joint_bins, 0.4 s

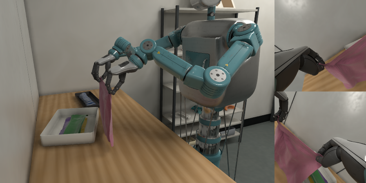R joints 66 29 -55 96 33 -69 48, 616 -107 289, 22 14 -96, 96 14 24, 0, tips 17 45 121, 21 57 124, 4 54 123. L joints 61 22 -49 97 18 -83 55, 615 116 288, 25 -8 -96, -97 -9 -25, 0, tips 14 -46 122, 23 -57 125, 4 -49 122. Torso joints 367. Base. Camera 832 919 532, -36 -89 -29, -93 38 -2

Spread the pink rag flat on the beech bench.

119 129 126 132 115 132 136 0 128 128 128 128 128 128 128 128 128 120 130 126 132 120 134 132 0 128 128 128 128 128 128 128 128 128 128 128 128 128
